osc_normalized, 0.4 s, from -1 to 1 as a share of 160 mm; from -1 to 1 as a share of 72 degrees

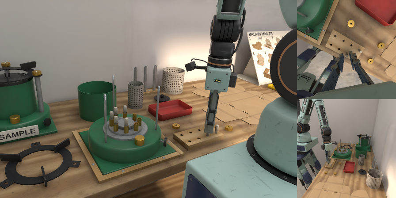R 338 -132 60, -1 0 -100, 71 -70 0, 22. Base. Camera -112 361 398, 79 -48 -39, -50 -87 5

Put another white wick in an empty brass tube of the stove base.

[0.001, -0.002, -0.040, -0.001, -0.003, 0.002, 1.00, 0.000, 0.000, 0.000]
